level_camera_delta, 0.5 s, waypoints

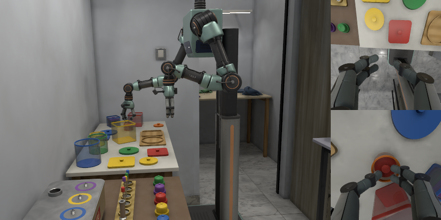R -280 449 2015, -6 100 2, -90 -7 42, 16, tips 0 -16 143, 12 18 146, -12 16 146. L 13 291 1427, 0 100 0, -7 0 100, 31, tips 0 24 146, 12 -23 147, -12 -23 147. Base. Camera 1323, -1 19 98, 100 3 0

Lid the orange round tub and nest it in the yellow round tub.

R501478500500500500508t500495502i500502501m500503501 L500500500500500500501t500501501i500500500m500500500 B500500500
